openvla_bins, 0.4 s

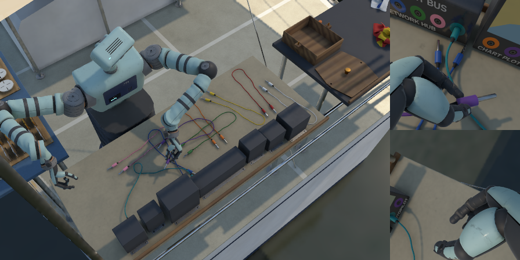R -514 222 1552, 88 29 37, -42 85 31, 18, tips 13 18 105, 13 61 105, 5 37 62. L -123 141 1754, -53 82 22, -84 -46 -29, 3, tips 12 -28 104, 14 -49 105, 6 -38 53. Base. Camera 1628, -3 -54 -84

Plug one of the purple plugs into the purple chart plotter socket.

128 128 128 128 128 128 59 128 128 128 128 128 128 128 128 128 114 146 122 129 76 101 0 128 128 128 128 128 128 128 128 128 128 128 128
